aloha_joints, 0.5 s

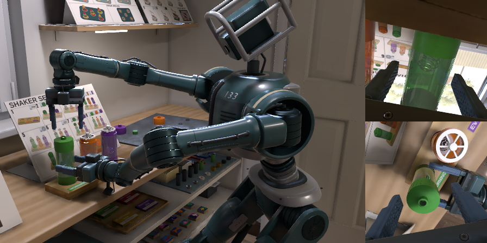R joints 101 21 -85 56 94 -103 134, 587 -161 213, 0 0 -100, -99 13 0, 72. L joints 86 4 -123 82 -30 -52 -45, 592 -133 91, 80 -60 0, 60 80 0, 78. Torso joints 274. Base. Camera 530 1021 558, -26 -93 -28, -96 26 1
[1.507, 0.066, -2.153, 1.432, -0.532, -0.906, -0.788, 0.71, 1.770, 0.360, -1.479, 0.984, 1.637, -1.804, 2.341, 0.66, 0.274, 0.000, 0.000, 0.000]

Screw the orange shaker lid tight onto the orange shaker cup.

[1.526, 0.117, -2.188, 1.777, -0.523, -1.123, -0.901, 0.71, 1.761, 0.776, -1.468, 1.448, 1.681, -1.817, 2.035, 0.66, 0.274, 0.000, 0.000, 0.000]
